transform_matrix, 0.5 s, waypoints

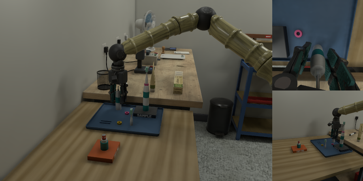R 796 -471 64, 0 0 -100, 86 -51 0, 42. Camera 793 611 514, -7 -93 -35, -100 8 1
matrix: 0.506 0.862 0.000 0.796 0.862 -0.506 -0.001 -0.471 -0.001 0.000 -1.000 0.064; gripper: 0.042

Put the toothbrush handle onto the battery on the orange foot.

matrix: 0.506 0.862 0.000 0.796 0.862 -0.506 -0.001 -0.472 -0.001 0.001 -1.000 0.064; gripper: 0.022
